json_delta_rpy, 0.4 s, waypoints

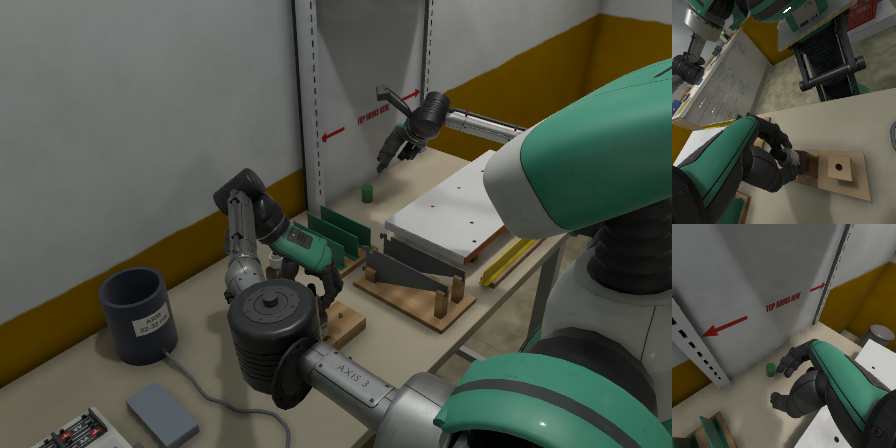R 619 -478 150, 45 22 -87, 37 -93 -5, 30, tips 15 24 125, 24 69 125, 7 69 125, -10 40 66, -21 39 59. L 495 -55 114, 0 -1 -100, 90 45 0, 22, tips 17 -28 124, 24 -66 125, 5 -64 125, -10 -43 55, -22 -41 51. Base. Camera 13 514 767, 50 -66 -56, -81 -58 -3

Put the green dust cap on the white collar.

{"right": {"position": {"x": 10.8, "y": -3.2, "z": 11.0}, "rotation": {"roll": -2.2, "pitch": -0.7, "yaw": -2.0}, "grip": 0.32, "thumb": {"thumb_x": 0.1, "thumb_y": -0.8, "thumb_z": 0.0}, "index": {"index_x": -0.1, "index_y": 0.6, "index_z": 0.6}, "middle": {"middle_x": 0.0, "middle_y": 0.1, "middle_z": 0.0}, "ring": {"ring_x": 0.0, "ring_y": 0.1, "ring_z": 0.2}, "little": {"little_x": -0.5, "little_y": 0.0, "little_z": 0.1}}, "left": {"position": {"x": -1.5, "y": 0.4, "z": -0.7}, "rotation": {"roll": 0.4, "pitch": 0.2, "yaw": -0.5}, "grip": 0.07, "thumb": {"thumb_x": -8.6, "thumb_y": -18.1, "thumb_z": -5.9}, "index": {"index_x": -0.8, "index_y": 7.7, "index_z": -2.4}, "middle": {"middle_x": 0.8, "middle_y": 6.7, "middle_z": -2.3}, "ring": {"ring_x": -0.2, "ring_y": -0.3, "ring_z": -0.3}, "little": {"little_x": 0.8, "little_y": 0.9, "little_z": 0.9}}, "base": {"forward": -0.3, "left": 0.6, "turn_left": 0.0}}
